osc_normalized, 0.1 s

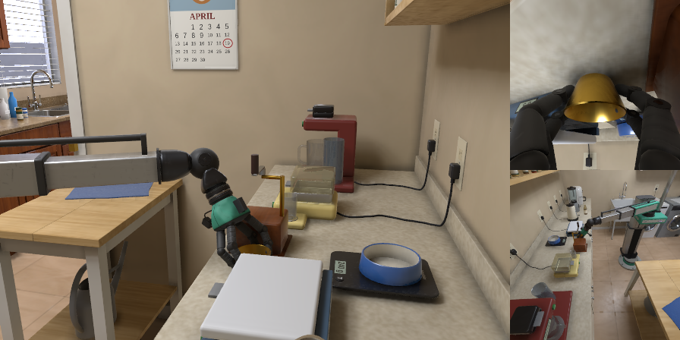R 369 -899 33, -23 -52 -82, 92 -40 0, 56, tips 19 -36 146, 18 36 146, -18 40 146, -18 -41 147. Camera -484 -1092 474, 94 21 -26, 21 -98 0

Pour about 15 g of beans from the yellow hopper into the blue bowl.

[0.000, 0.000, 0.003, 0.000, 0.000, 0.000, 0.34, 0.000, 0.000, 0.000, 0.000, 0.000, 0.000, 0.000, 0.000, 0.000, 0.000, 0.000, 0.000]
